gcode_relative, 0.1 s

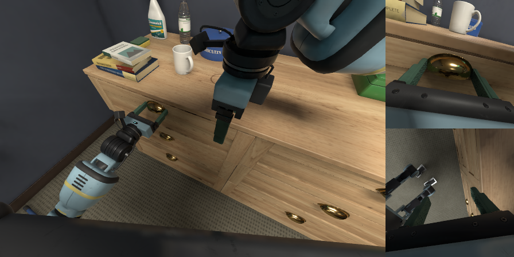R 415 -55 975, 0 0 -100, 92 -40 0, 86. L 616 191 799, 92 -38 0, -38 -92 0, 92. Base. Head 4 53. Camera 218 5 1200, 61 5 -79, 7 -100 0

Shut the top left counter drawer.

T2 G91 G1 X1.8 Y-1.2 Z0.0 A0.0 B0.0 C0.0 S81.9
